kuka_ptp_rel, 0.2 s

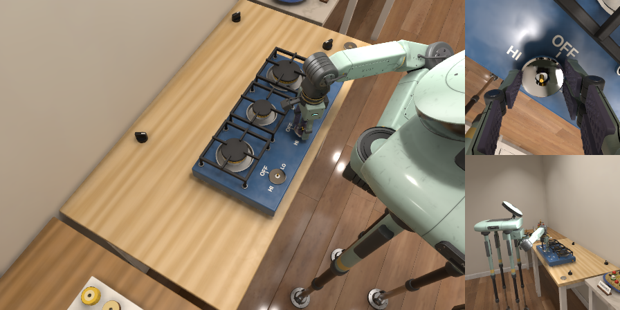R joints 79 103 -55 143 -54 99 12, 463 -8 93, 0 1 -100, 86 -52 0, 50. Torso joints 605. Base. Camera 138 553 983, 38 -32 -87, -65 -76 0

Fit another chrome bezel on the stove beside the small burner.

PTP_REL {A1 0.04, A2 -0.32, A3 -0.72, A4 0.48, A5 -0.72, A6 -0.36, A7 0.09}
GRIP(45.4)
